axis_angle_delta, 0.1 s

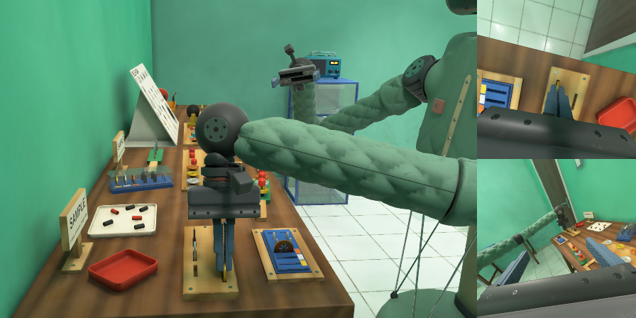R 596 -91 260, 38 92 -7, 90 -39 -19, 110. L 881 539 38, 1 24 -97, 100 -4 0, 2. Base. Camera 961 1151 383, -16 -95 -27, -99 16 2

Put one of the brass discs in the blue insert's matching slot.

right position: 0.0 0.0 0.0
left position: 0.0 0.0 0.3; rotation: 0.60 0.51 0.62 0.1; gripper: 0.0
base: 0.0 0.0 0.0
